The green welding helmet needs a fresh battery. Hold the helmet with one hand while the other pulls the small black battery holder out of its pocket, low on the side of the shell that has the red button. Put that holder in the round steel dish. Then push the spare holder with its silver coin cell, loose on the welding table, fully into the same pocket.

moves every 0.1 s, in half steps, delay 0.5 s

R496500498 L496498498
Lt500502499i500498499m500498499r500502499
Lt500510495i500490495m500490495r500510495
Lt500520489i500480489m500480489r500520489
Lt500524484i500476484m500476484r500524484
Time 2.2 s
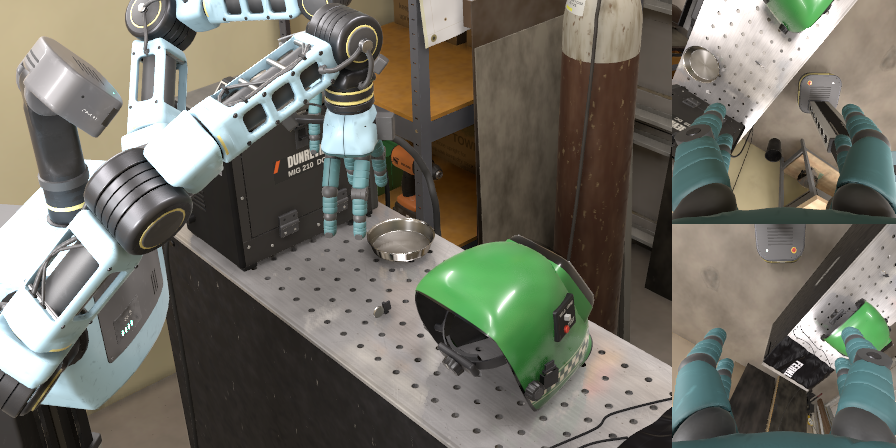C531 R491660540500600500524500597112t519434631i519566631m481566631r481434631e430635503 L483679635500600500476500403112t519566631i519434631m481434631r481566631e414639663

Lt500518487i500480486m500480486r500520486
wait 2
Lt500501499
Lt500499500i500501500m500501500r500499500
L509508493500504498500t500487508i500514508m500514508r500486508
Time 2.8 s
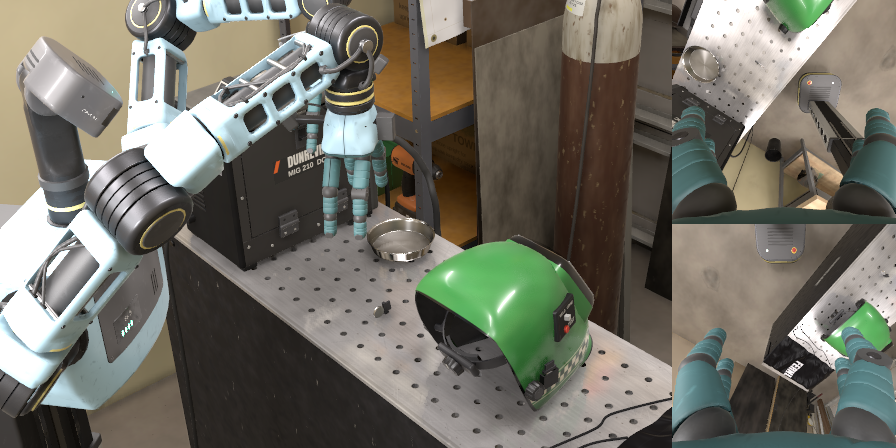C531 R491660540500600500524500597112t519434631i519566631m481566631r481434631e430635503 L483679635500600500476500403112t519588618i519414620m481414620r481586620e414639663

L528522482500510498500i500513508m500513508r500487508
L555544468498520496500t500487508i500513508m500513508r500487508
L580562456498528496500t500498501i500501501m500501501r500499501
L598574448500536496500t500491505i500514507m500514507r500486507
L609580445502540496500t500495503i500506504m500506504r500494504e613506471
L613580445504540498500t500496503i500506504m500506504r500494504e621514464
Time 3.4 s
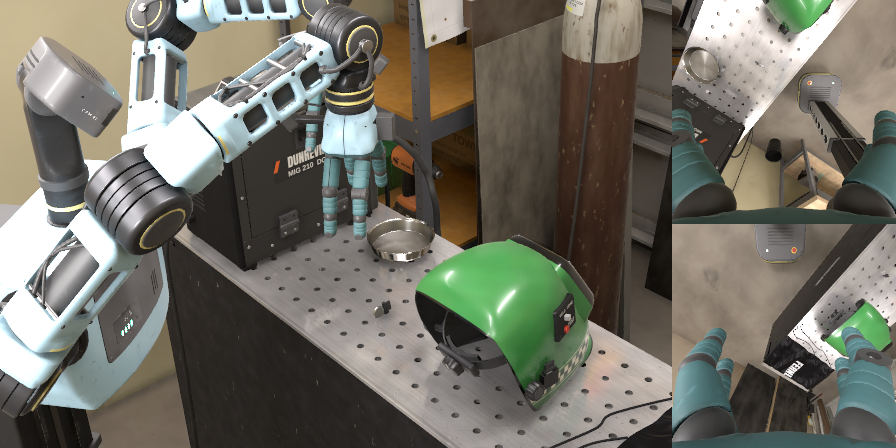C531 R491660540500600500524500597112t519434631i519566631m481566631r481434631e430635503 L484680634500600500475500403112t519586619i519412618m481412618r481588618e414639663

L617580447502538498500t500495502i500509504m500509504r500491504e624520454
L616578449502534500500t500482507i500530509m500530509r500470509e624534450
L618580451500532500500t500496502i500508503m500508503r500493503e623548446
L620580453498530500500t500489504i500517505m500517505r500483505e619560443
L620582453498530498500t500510496i500484494m500484494r500516494e615570437
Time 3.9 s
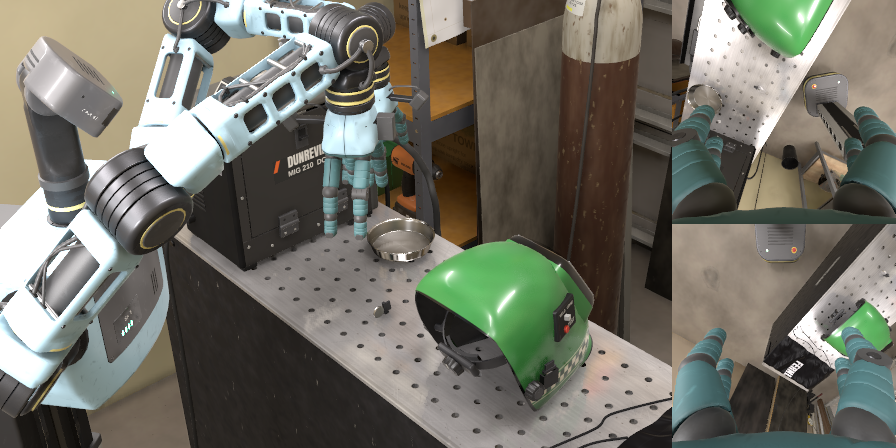C531 R491660540500600500524500597112t519434631i519566631m481566631r481434631e430635503 L501692626501600501456501410112t519575625i519426626m481426626r481574626e429639660

L616578455496528498500i500484494m500484494r500516494e604568428
L606574458498526498500e591568421
L589562463496522498500
L571550470498518496500
L548534478498512496500
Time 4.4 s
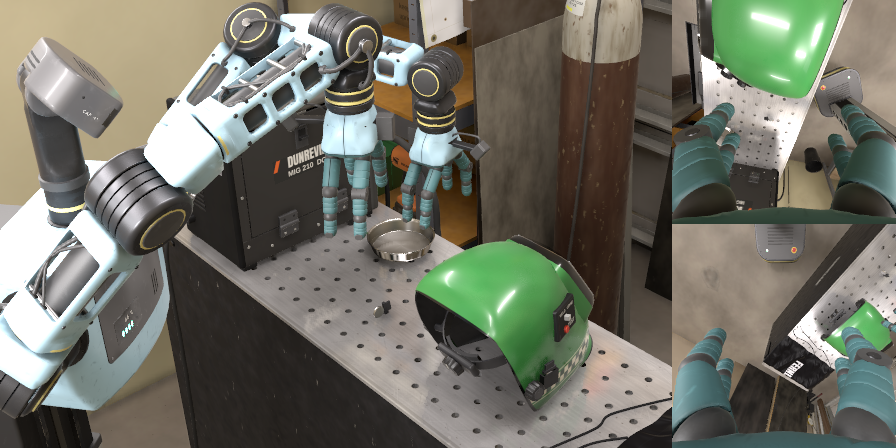C531 R491660540500600500524500597112t519434631i519566631m481566631r481434631e430635503 L525708617499600502437501423103t519563630i519444633m481444633r481557633e453645650

hold
hold
L500500498500502498500
hold
hold
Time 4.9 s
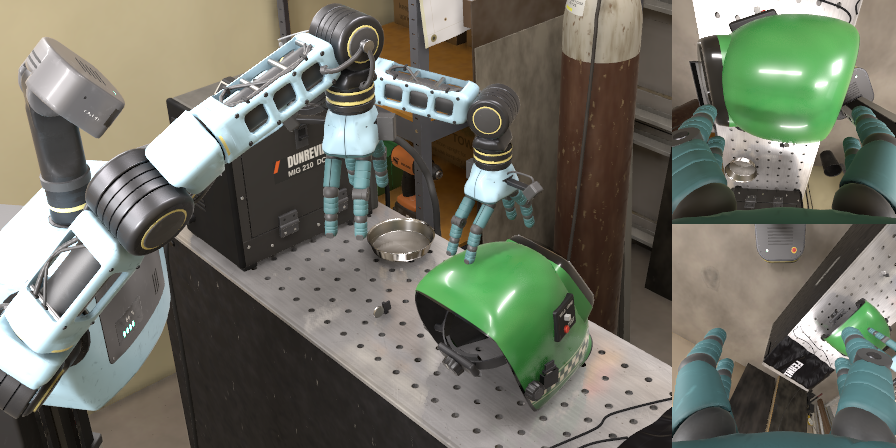C531 R491660540500600500524500597112t519434631i519566631m481566631r481434631e430635503 L544721610499600500425500433112t519574626i519427626m481427626r481574626e471657636

L496502498
L496516496
L496532498
L496544498
L496548498
L496536498
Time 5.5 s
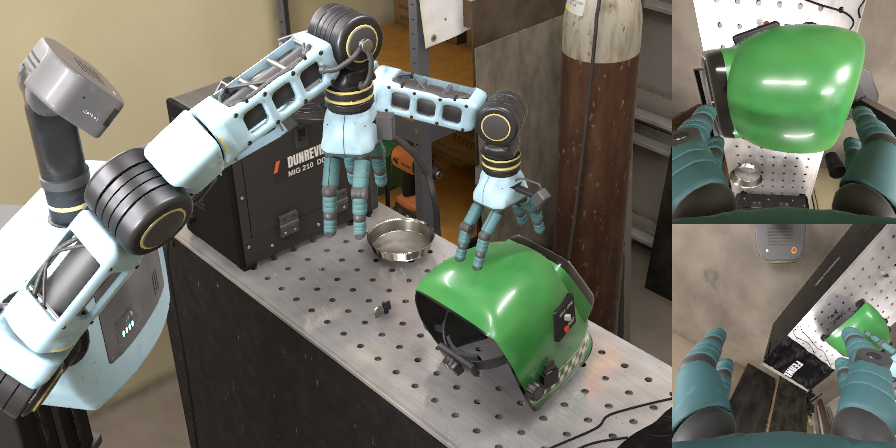C531 R491660540500600500524500597112t519434631i519566631m481566631r481434631e430635503 L546723609500600500424500435112t519574626i519426626m481426626r481574626e473660633

hold
hold
Lr500498501
Lt500497502i500506503m500506503r500493504
L496500498500500500500t500496502i500507503m500507503r500491504
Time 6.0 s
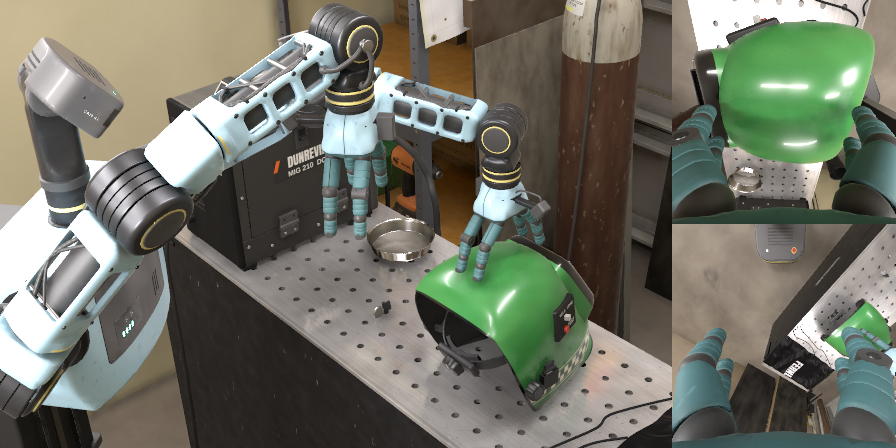C531 R491660540500600500524500597112t519434631i519566631m481566631r481434631e430635503 L547729609500600500424500435112t519574626i519426626m481426626r481574626e474662633

Lt500495502i500507503m500507503
L496504498t500496502i500506503m500507503r500492503
L496508498r500494503
L496510498t500499501i500504502m500505503r500497502
Lt500501500i500502501m500503502r500498501
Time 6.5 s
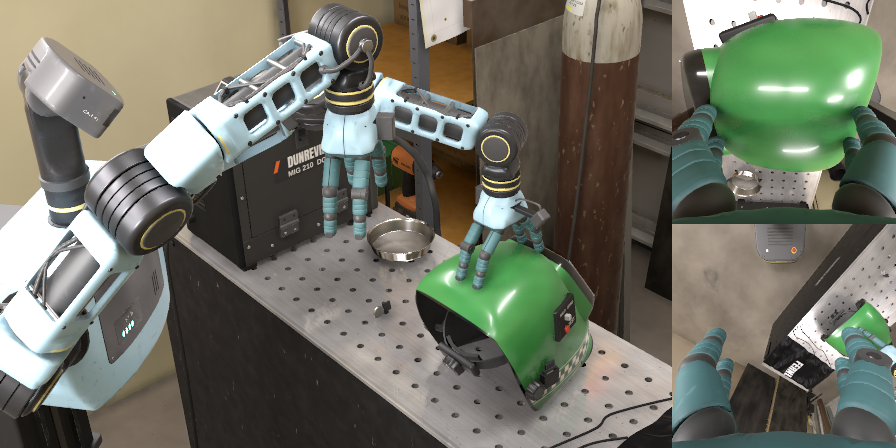C531 R491660540500600500524500597112t519434631i519566631m481566631r481434631e430635503 L546731609500600500424500435112t519574626i519427627m481427627r481573627e474663633

L496512498m500503501r500499500
Lt500501499i500501500m500503501r500500499
Lt500501499m500503501r500501499
Li500502501m500502501
L494510500t500501500i500502501
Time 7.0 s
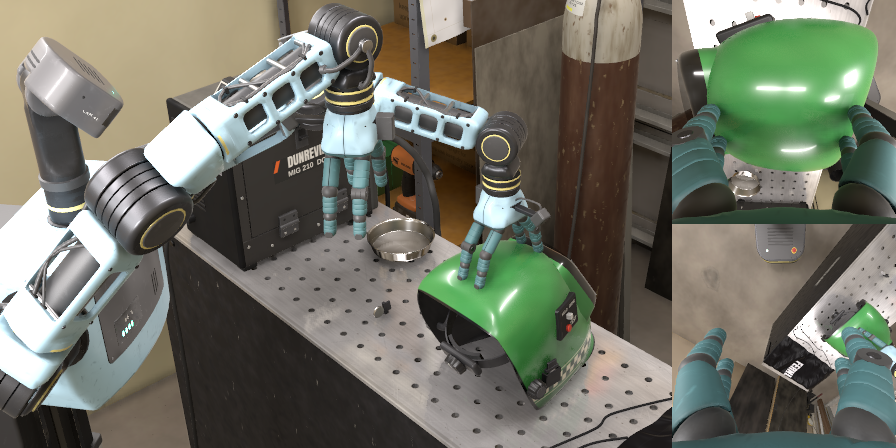C531 R491660540500600500524500597112t519434631i519566631m481566631r481434631e430635503 L546731609500600500424500435112t519571628i519429628m481428628r481570629e474663633

Li500503501m500504502
L496510500t500499501i500504502r500499501
Lt500499500i500503502r500500501
Lm500504502
Li500502501m500503501
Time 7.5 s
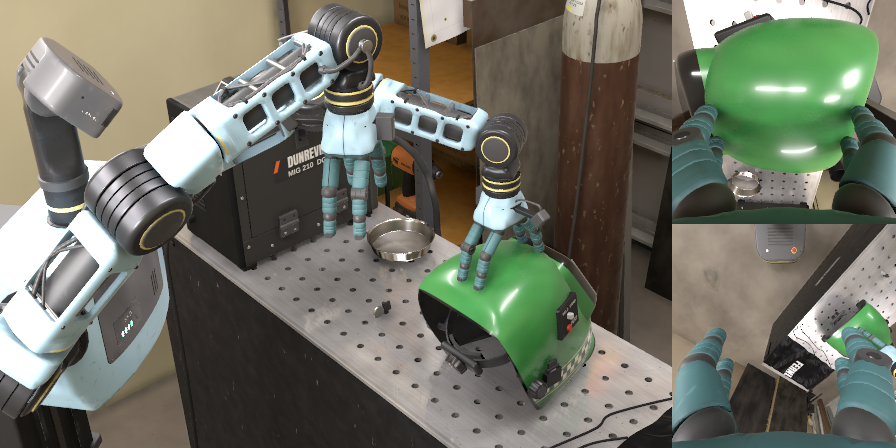C531 R491660540500600500524500597112t519434631i519566631m481566631r481434631e430635503 L547732608501600500424501435112t519572627i519427627m481426627r481571628e475663633

Lr500499500
Li500502501
Lm500502502
L496510500t500498501i500505502m500507503r500497501
L496512500t500497502i500510504m500511505r500494503
Li500508504m500509505
Lm500509504r500496502
Lt500499500i500506502m500507503r500497501
Li500505502m500506503r500498501
Li500504502m500505502r500499501
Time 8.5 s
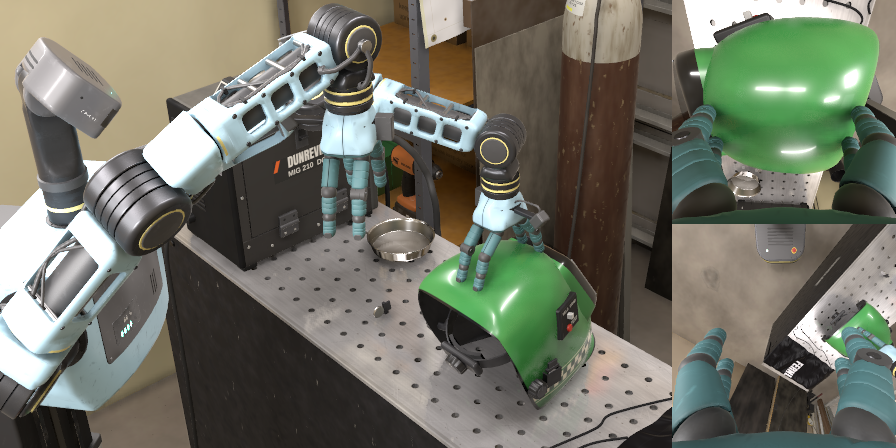C531 R491660540500600500524500597112t519434631i519566631m481566631r481434631e430635503 L546732608501600501424501435112t519573627i519427627m481426626r481572627e474663633

Lt500500501i500503502m500504502
Lt500499501i500505503m500506503r500497502
Lr500497501
Li500504502m500505503r500498501
Lm500504502
L496512500498502502500i500503501
L490512501498514504500t500500499i500502501m500503501r500499500
L482512505498530504500
L471512508498552504500
L463510509498570504500t500498501i500506503m500506503r500496502
L459508509498582504500t500495503i500513506m500512505r500491504
L457508509498586506500t500495503r500490504
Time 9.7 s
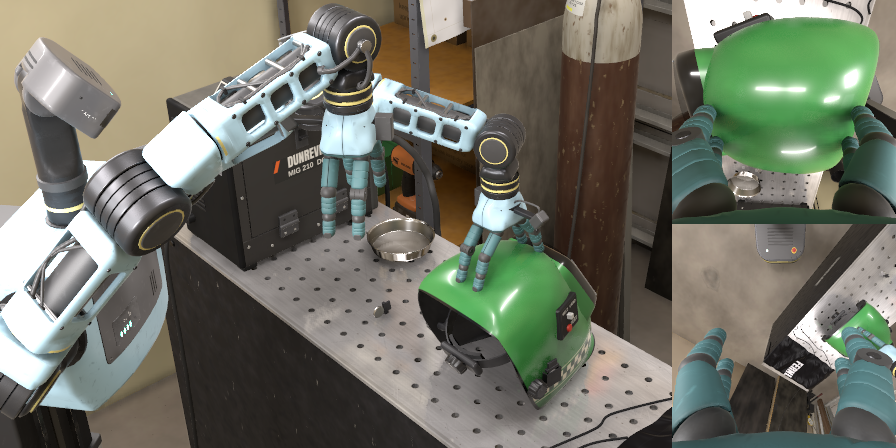C531 R490660540500600500524500597112t519434631i519566631m481566631r481434631e430635503 L546732608501600500424501436112t519573627i519426627m481425626r481572628e474663633

L459508509500588506500m500511505
L465510513500588506500i500513506m500509505
L471510514500590506500
L475510516500590506500
L477510514500590506500t500498501i500510505m500507503r500494503
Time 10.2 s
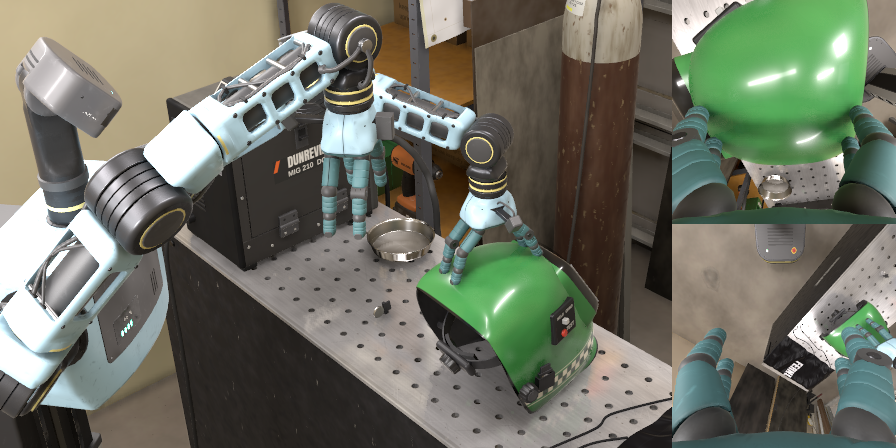C531 R491660540500600500524500597112t519434631i519566631m481566631r481434631e430635503 L540732610502600500404502474112t519571628i519422624m481426626r481572627e471661640

L479510512500588504500t500499500i500509504m500505502r500495502
L483510509500588504500t499500500i500508504m500504502r500496502
L488510505502588504500i500507504r500497502
L492510503502588504500m500503502
L492508501502588504500t501500500i500506503e504500494
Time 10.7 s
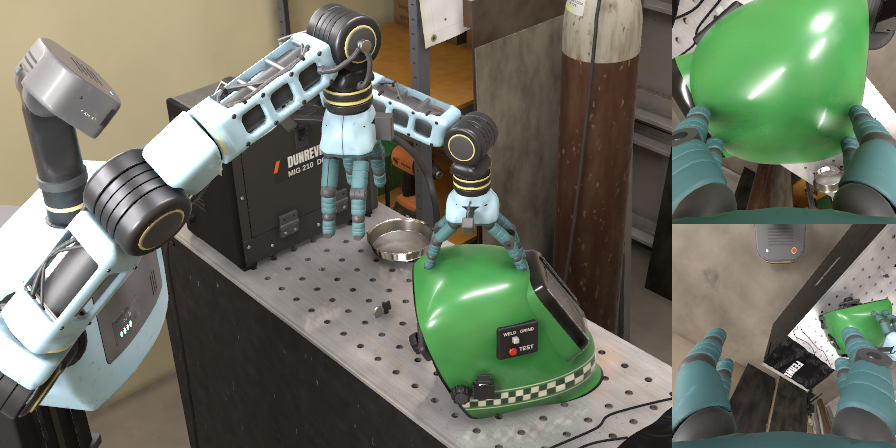C531 R490660540500600500524500597112t519434631i519566631m481566631r481434631e430635503 L536732613501600500403501526112t519571628i519422624m481425626r481571628e468662646

L494510500502584504500m500502501r500497501e507498491
L496510498502578504500
L498510496502564502500r500498501
L498508496502550502500t499500500i500506503
L496508498504532502500
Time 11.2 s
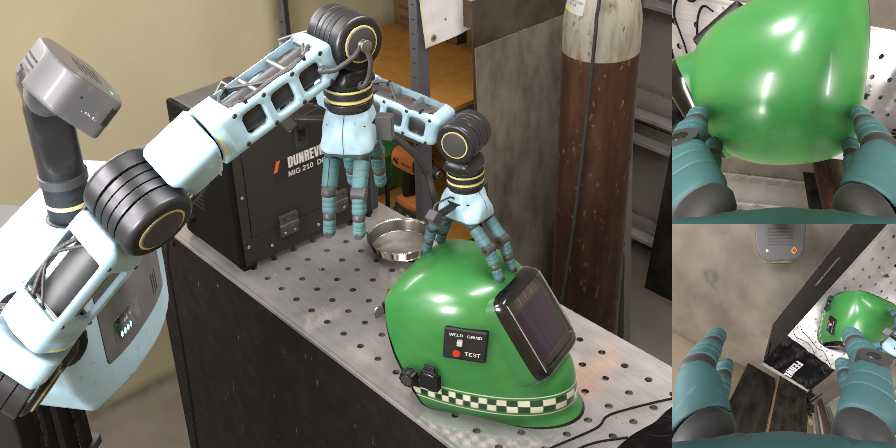C531 R491660540500600500524500597112t519434631i519566631m481566631r481434631e430635503 L533732614501600499434502575112t518572627i519421624m481425626r481573628e466663650

Li500505503
hold
hold
Lr500498501
Li500506503
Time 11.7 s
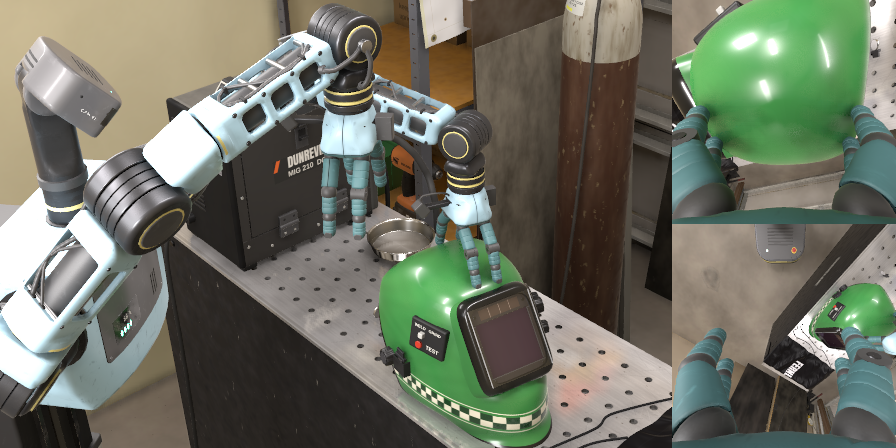C531 R491660540500600500524500597112t519434631i519566631m481566631r481434631e430635503 L533732614500600498472502596112t519573627i519422624m481425626r481573627e466663650

R498498498
R498490498e502494502 L496498500e507492493
R498474498e502478502 L496482500e507476493
R498454500e502460504 L496462500502502502500e505458492
R496438500e504450506 L496440498t500501500i500504502m500501501r500502499e505444492
R492428497e505446510 L496426498t500501499e502438494
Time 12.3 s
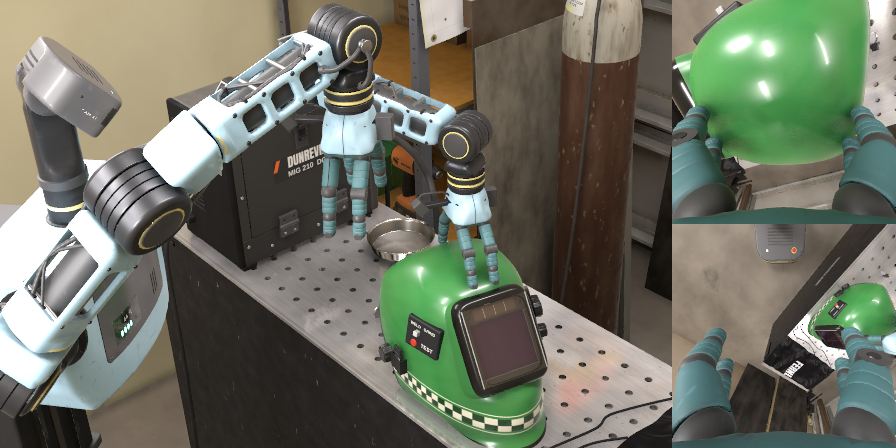C531 R491660540500600500524500597112t519434631i519566631m481566631r481434631e430635503 L533732614500600498477502597112t518573627i519421624m481425626r481573627e466663649

R492512497e500476476 L494510498m500499500e508490497
Re501514486 Lr500501499e506522496
Re504548504 Le502546498
R500514496
hold
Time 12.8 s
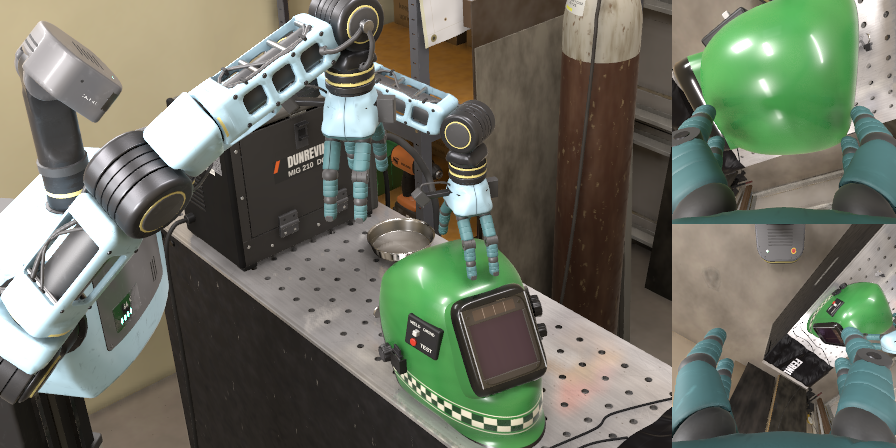C531 R491653540500600500524500597112t519434631i519566631m481566631r481434631e430630504 L534726614499600499478501597112t518573627i519426626m481426627r481573628e466658649

R494496500 L494494502
R492484497e504492504 L492482499e502488498
R492468495e504474502 L494466498e502470496
R494450496e506458506 L496448496e502454496
R496442498e505452508 L498438498e502444496
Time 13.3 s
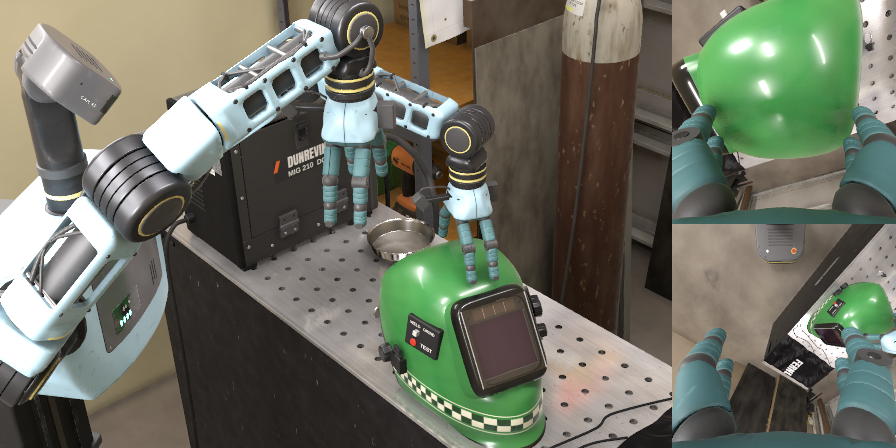C531 R491656540500600500524500597112t519434631i519566631m481566631r481434631e430630503 L534730614499600499478501598112t518574626i519426626m481425627r481574627e467659649

R496440498e505450508 L498438498e502444496
R496450500e504448500 L498448500e502448496
R496466500e502462498 L496466500e504464496
R496484498
hold
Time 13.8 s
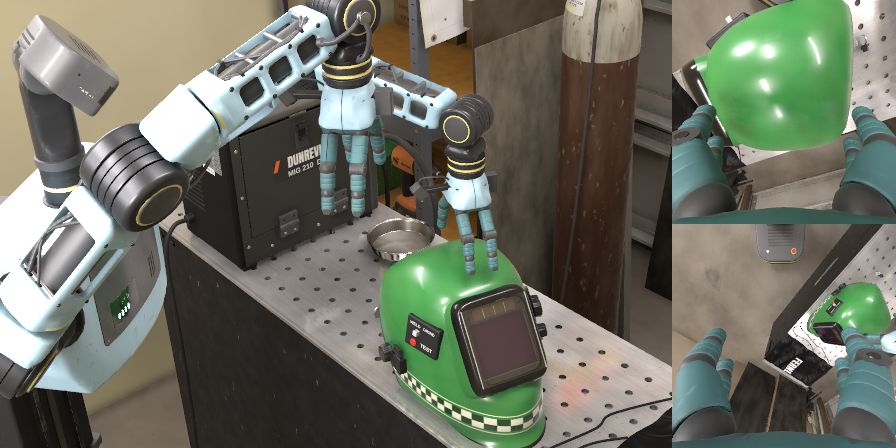C531 R491650540500600500524500597112t519434631i519566631m481566631r481434631e430627504 L533724614499600499478501598112t518574626i519426626m481425627r481574626e466656649

hold
hold
hold
hold
R492506501506508494500t500504500i500496500m500496500r500504500 L490490505488494497500t500506496i500494496m500495496r500506496e487498517
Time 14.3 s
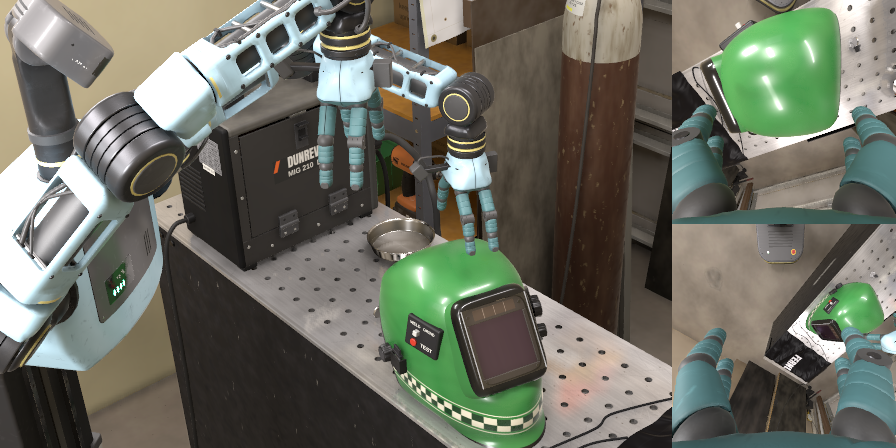C531 R491643540500600500524500597112t519434631i519566631m481566631r481434631e430618503 L533716614499600499478501597112t518574626i519426626m481425627r481574626e467647649

R491514507511516489500t500512500i500488500m500488500r500512500e492490453 L485484515474488496500t500519488i500481488m500482488r500519488e469502542
R489526513520528481500t500512500e486488423 L476476530454478494500t500519488i500480487m500481487r500519487e446516574
R484532521526538476500t500511500i500489500m500489500r500511500e483494406 L469472540440472493500t500513491
R484538527532544472500t500511500i500490500m500490500r500510500e480498402 L462472547430466494500
R483540531534546473500t500511500i500489500m500489500r500511500 L460474547428464494500
R487544533536548473500t500510500i500489500m500489500r500511500 L460478545428460496500
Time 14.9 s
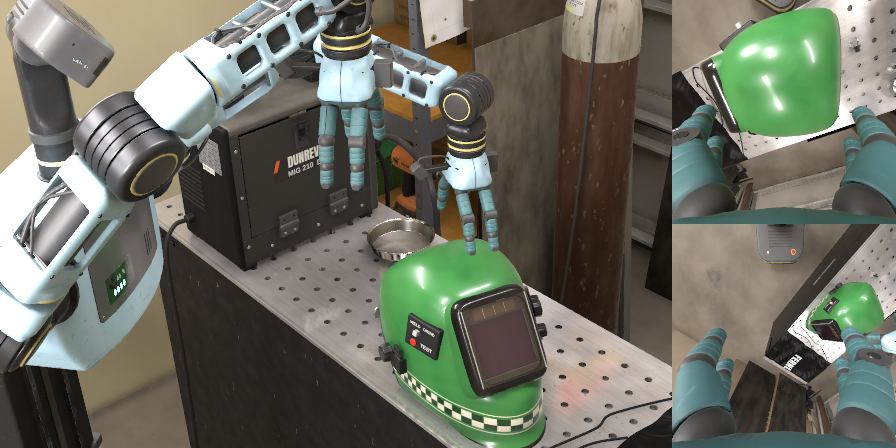C531 R491643540500600500525500597112t519435631i519565631m481565631r481435631e430618503 L533716614499600498477502597112t518575625i519425626m481425626r481575626e466646650

R493548534536548475500t500503500i500495500m500495500r500505500 L461486541430458500500
R499552536536548475500t500515499i500477498m500477498r500523498 L461492537430456502500
R503556538536548477500t500503500i500495500m500495500r500505500 L461496535431456505500
R509560543538548479500t500515498i500477496m500477496r500523496e474482500 L461504531433454509500
R512564547538548481500t500494500i500508500m500508500r500492500e476478520 L460508529435452511500
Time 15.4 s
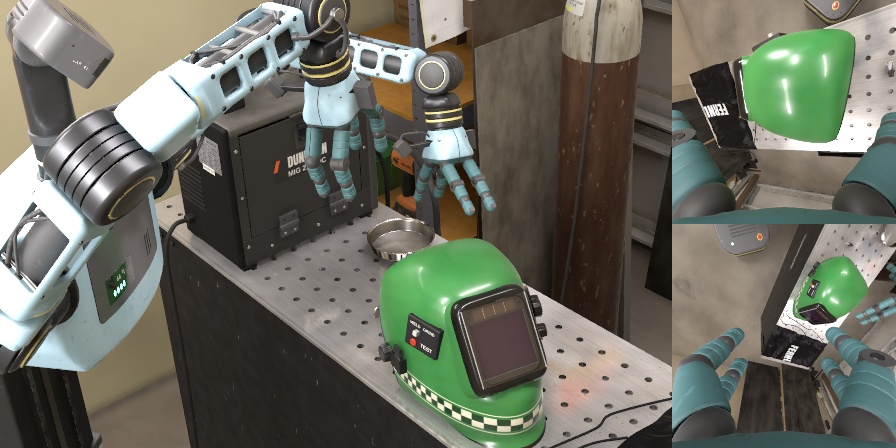C531 R490650545517598514546479587078t519454631i519548632m481548632r481452632e426616486 L528711621507592462461538584112t518594613i519405613m481406614r481593614e452654667

R522568552539548483500e487478541 L458516523437450513500
R530574555539548485500e502486556 L458522521439448515500
R539578561541548489500e514492575 L457530515441446515500e395600480
R547580564543548491500e525500588 L459536509442444517500e392592469
R553582568544544496500e534510597 L458542501444442520500
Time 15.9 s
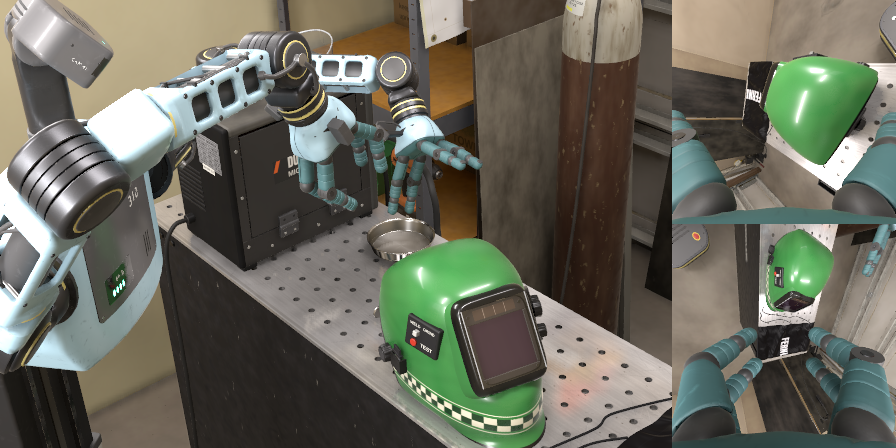C531 R491660553540588527565452560048t519467631i519531631m481531631r481469631e420613479 L521709628524565428441568543112t518594613i519405613m481406613r481593614e432673679

R557582571546542500500e544524596 L458548497446442520500e390580447
R558580573548538504500e555542587 L457554491448440522500e390572441
R562576573552534506500e564556573 L457560483450438522500e395558437
R563572571554530508500e572570556 L456564474454436522500
R561570569557526509500e582586533 L457570466456436523500
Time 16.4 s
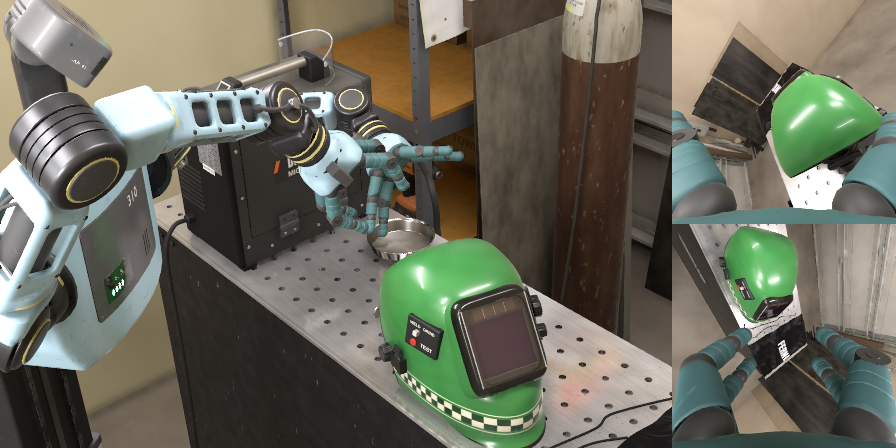C531 R499675566558574533574435517064t519460631i519540631m481540631r481460631e421611493 L514714632550534420428567483112t518594613i519405613m481406613r481593614e407696676

R557566569559524511500e592608503 L455574460460434523500
R555560567559522513500e596634482 L456576454462432525500
R551554562561520513500e593656467 L456580444464430525500
R550550556561518513500e579670468 L457584438468430526500
R548546552561516513500e560676475 L454586428470428524500e484542449
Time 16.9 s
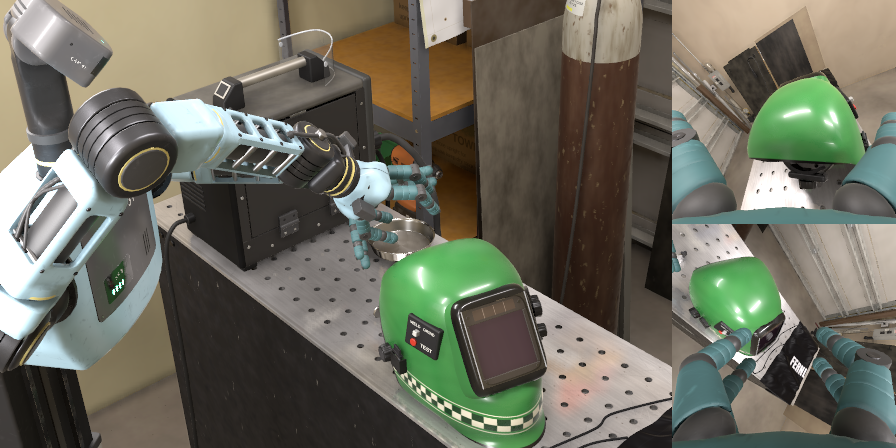C531 R510689580564566539576438481064t519460631i519540631m481540631r481460631e431618504 L507724630575519436436545438112t518594613i519405613m481406613r481593614e390705666

R544544550563516515500e541682487 L452588422474426526500e483568410
R540544547563514515500e522684502 L449590408478426528500e479588362
R539548541561514515500e505676518 L448590396482428529500e484588328
R535562537551512512500e487664537 L451582386486432529500
R533574533541510511500e474640552 L457570384490438527500
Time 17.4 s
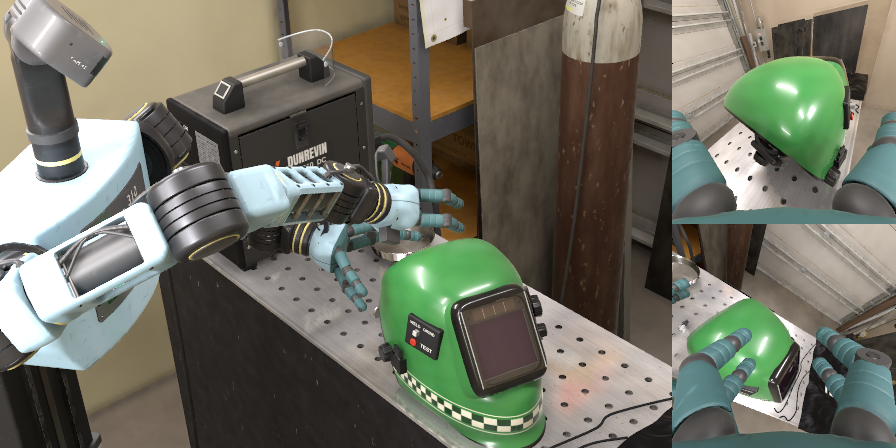C531 R520701594565554554576460449064t519460631i519540631m481540631r481460631e448643502 L500740622594520471468516407112t518594613i519405613m481406613r481593614e378707658

R526576524526506506500 L464554399492450523500
R517566517 L472538420495462518500e523524391
R507544509 L482522448497476512500e519514439
R502524504 L490510473498488506500
hold
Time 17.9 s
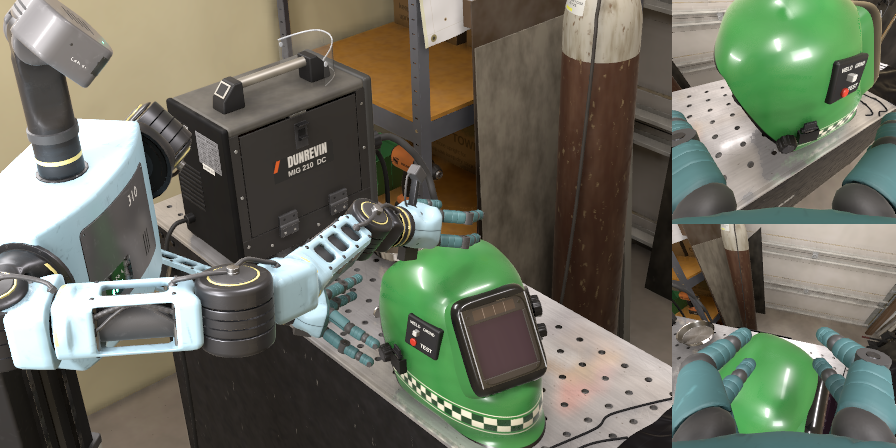C531 R528709604565536567574493433064t519460631i519540631m481540631r481460631e453675503 L491758606592535516517500401112t518594613i519405613m481406613r481593614e374722632

R498502500 L496500498
hold
hold
hold
hold
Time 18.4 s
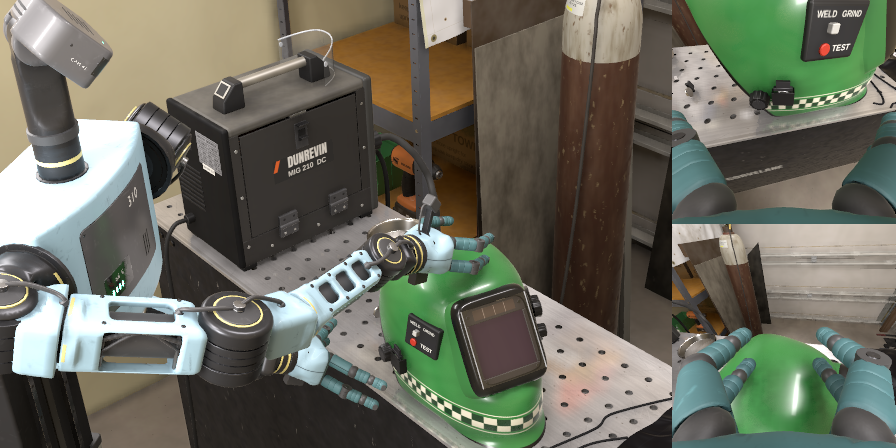C531 R532720608565531569572503431064t519460631i519540631m481540631r481460631e449689511 L486766592581546537542500409112t518594613i519405613m481406613r481593614e377728610

R496498498 L496498498
R494496498
hold
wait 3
R498500498
R498504498
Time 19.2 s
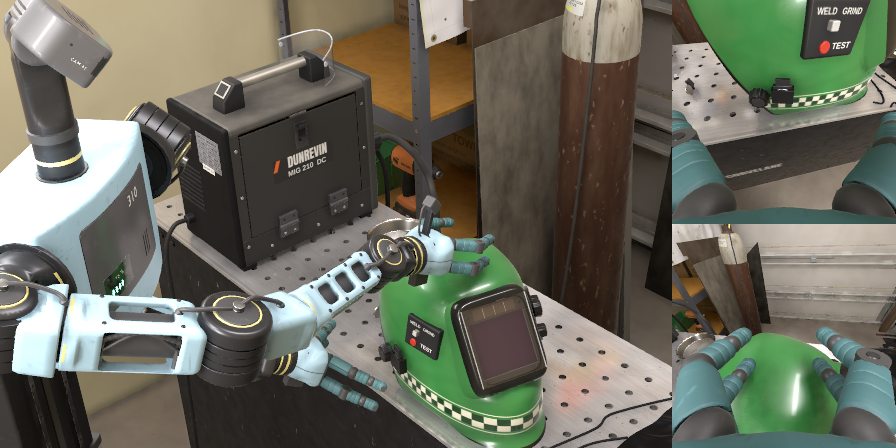C531 R532721608566531569572502431064t519460631i519540631m481540631r481460631e449690511 L486766591580547537542500409112t518594613i519405613m481406613r481593614e377728610

R496508498
R496510500
R496512500
R496512500
R496512498
R498510498
R498510498
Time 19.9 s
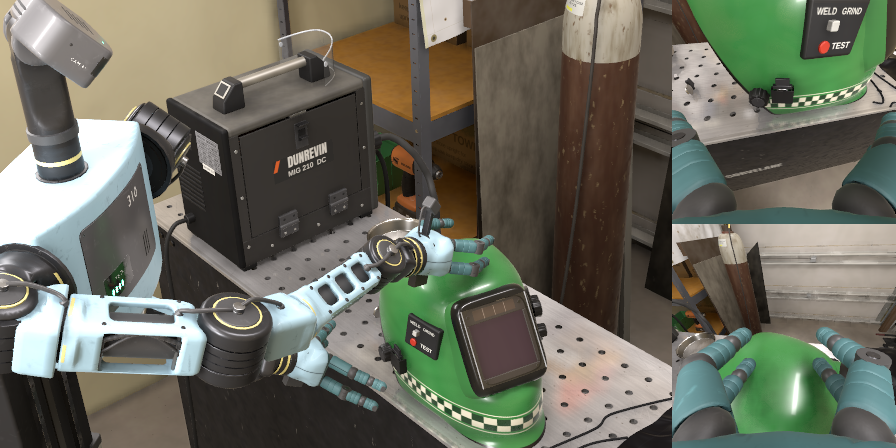C531 R532721608566531569572502430064t519460631i519540631m481540631r481460631e449690511 L486766591580547537542500409112t518594613i519405613m481406613r481593614e377728610

R498512498
R496512498
R498512498
hold
hold
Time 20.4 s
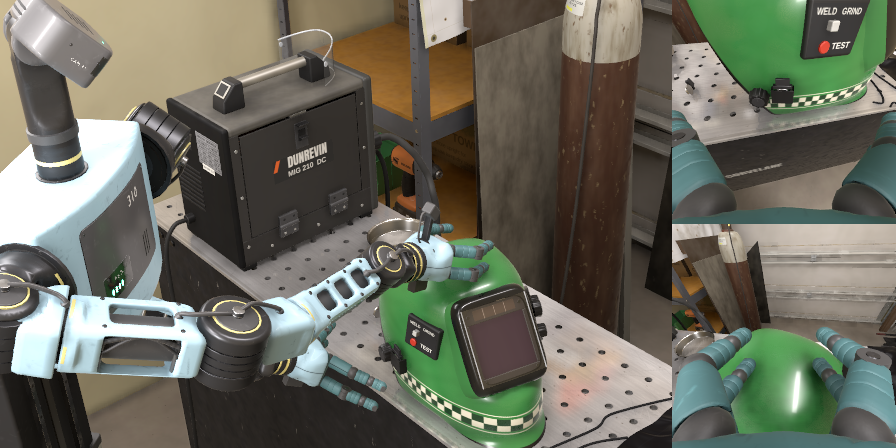C531 R532724608566531569572502431064t519460631i519540631m481540631r481460631e448692512 L486766591580547537542500409112t518594613i519405613m481406613r481593614e377728610

Rm500499500
Rm500498500
hold
Rr500498500
Rm500497500
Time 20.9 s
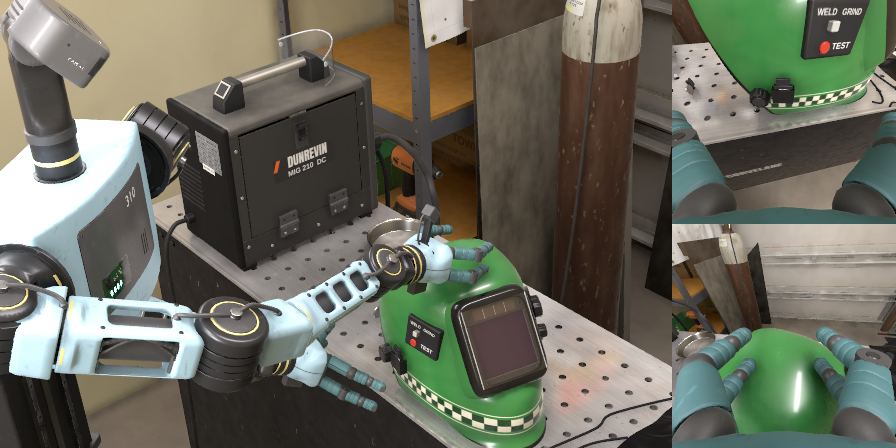C531 R531724608565530569572504431064t519460631i519540631m481541631r481461631e447692512 L486766591580547537542500409112t518594613i519405613m481406613r481593614e377728610

Rr500497500
Rm500496500 Lt500499501i500501501m500501501r500501500
Lt500494506i500507506m500507506r500495505
Rr500496500 Lt500484512i500517512m500516512r500484512
Rm500495500 Lt500476515i500524515m500524515r500476515
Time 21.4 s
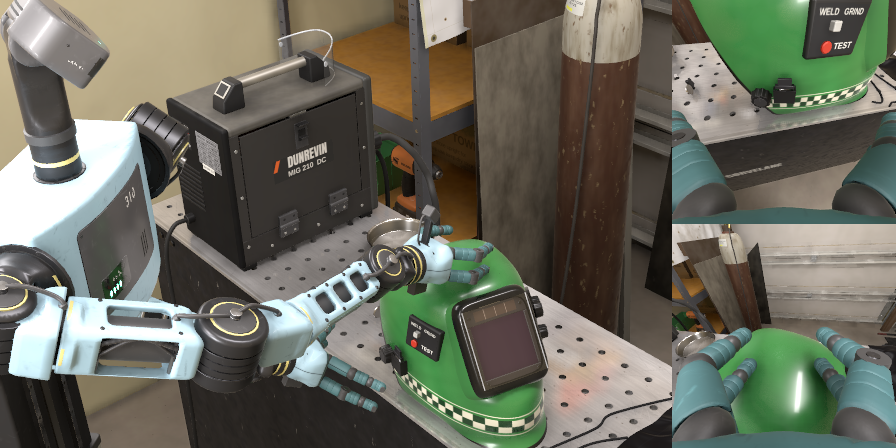C531 R531724608566530569572503431064t519460631i519540631m481542631r481461631e448692512 L486766591580547537542500409112t518594613i519405613m481406613r481593614e377728610

Lt500478512i500522513m500522513r500477513
hold
Rm500495500r500496501
hold
Rm500495500
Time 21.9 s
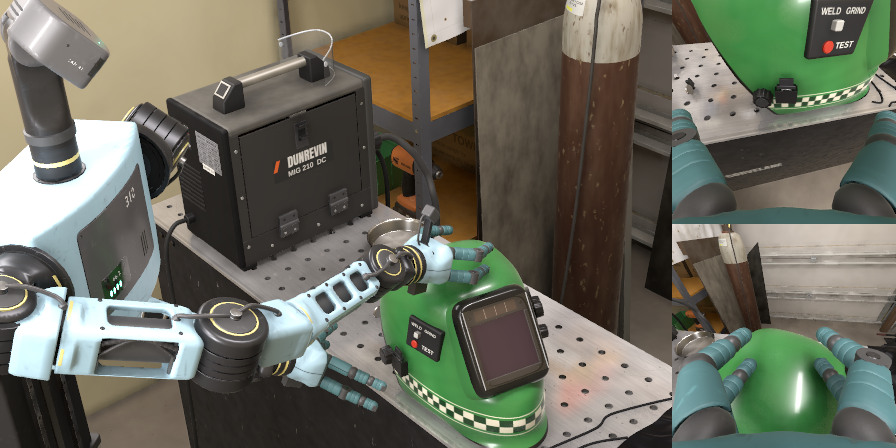C531 R531724607566530569572503431064t519460631i519540631m481542631r481461631e448692512 L485766591580547537542500409112t518588619i519412618m481412618r481589618e377728610

Rm500495500 Li500501500
hold
Rm500495500
hold
Rm500495500
